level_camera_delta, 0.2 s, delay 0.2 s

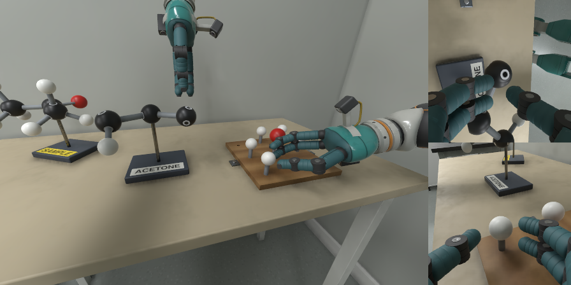R 133 153 280, -95 30 10, 10 0 99, 38, tips 0 -28 145, 12 27 146, -12 27 146. L -59 26 331, 5 92 -39, 13 -40 -91, 12, tips 0 15 145, 12 -14 146, -12 -14 146. Base. Head 2 24. Camera 1031, 0 40 91, 100 0 0

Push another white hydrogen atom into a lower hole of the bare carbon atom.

R483506502500500500491t500505500i500496500m500496500 L500500500500500500501t500500500i500499500m500500500
